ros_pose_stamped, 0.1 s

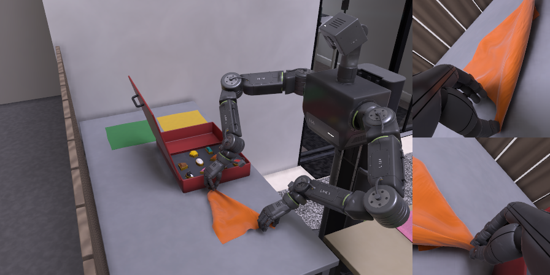R 542 -101 47, 1 0 -100, 100 10 1, 0, tips 11 31 106, 17 41 105, 4 44 106, -11 38 102, -23 40 92. L 426 141 17, 16 -3 -99, -97 17 -16, 36, tips 14 -14 105, 18 -63 106, 3 -64 105, -11 -64 102, -23 -66 92. Base. Camera 978 946 951, -31 -80 -51, -93 37 -2
right_pose: {position: {x: 0.5415, y: -0.1010, z: 0.0473}, orientation: {x: 0.673, y: 0.740, z: 0.004, w: 0.005}}
right_gripper: {position: 0.0000}
right_thumb: {thumb_x: 0.0112, thumb_y: 0.0305, thumb_z: 0.1056}
right_index: {index_x: 0.0171, index_y: 0.0411, index_z: 0.1051}
right_middle: {middle_x: 0.0037, middle_y: 0.0441, middle_z: 0.1060}
right_ring: {ring_x: -0.0107, ring_y: 0.0383, ring_z: 0.1022}
right_little: {little_x: -0.0232, little_y: 0.0398, little_z: 0.0916}
left_pose: {position: {x: 0.4262, y: 0.1415, z: 0.0175}, orientation: {x: -0.641, y: 0.763, z: -0.062, w: 0.053}}
left_gripper: {position: 0.0364}
left_thumb: {thumb_x: 0.0136, thumb_y: -0.0144, thumb_z: 0.1052}
left_index: {index_x: 0.0178, index_y: -0.0634, index_z: 0.1058}
left_middle: {middle_x: 0.0031, middle_y: -0.0635, middle_z: 0.1054}
left_ring: {ring_x: -0.0106, ring_y: -0.0639, ring_z: 0.1022}
left_little: {little_x: -0.0231, little_y: -0.0656, little_z: 0.0922}
base: {forward: 0.0000, left: 0.0000, turn_left: 0.000}

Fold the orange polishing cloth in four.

right_pose: {position: {x: 0.5419, y: -0.1011, z: 0.0473}, orientation: {x: 0.673, y: 0.740, z: 0.003, w: 0.006}}
right_thumb: {thumb_x: 0.0134, thumb_y: 0.0460, thumb_z: 0.1007}
right_index: {index_x: 0.0166, index_y: 0.0342, index_z: 0.1024}
right_middle: {middle_x: 0.0039, middle_y: 0.0388, middle_z: 0.1035}
right_ring: {ring_x: -0.0107, ring_y: 0.0390, ring_z: 0.1022}
right_little: {little_x: -0.0233, little_y: 0.0400, little_z: 0.0916}
left_pose: {position: {x: 0.4307, y: 0.1415, z: 0.0280}, orientation: {x: -0.648, y: 0.757, z: -0.060, w: 0.049}}
left_gripper: {position: 0.0561}
left_thumb: {thumb_x: 0.0122, thumb_y: 0.0012, thumb_z: 0.1038}
left_index: {index_x: 0.0178, index_y: -0.0675, index_z: 0.1059}
left_middle: {middle_x: 0.0032, middle_y: -0.0678, middle_z: 0.1054}
left_ring: {ring_x: -0.0105, ring_y: -0.0682, ring_z: 0.1021}
left_little: {little_x: -0.0230, little_y: -0.0702, little_z: 0.0920}
base: {forward: -0.0001, left: 0.0000, turn_left: 0.000}
